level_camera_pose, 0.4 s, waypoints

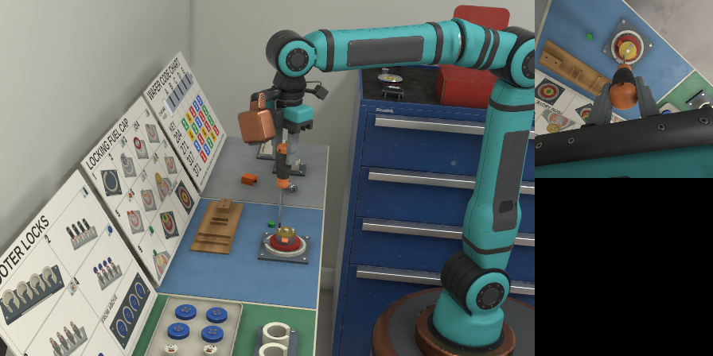R 68 595 1435, 1 100 1, 70 0 -72, 31. Camera 1627, 2 41 91, 100 -5 0
R517649609501600501570500428031

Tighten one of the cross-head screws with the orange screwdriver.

R517650609501600500484500401022
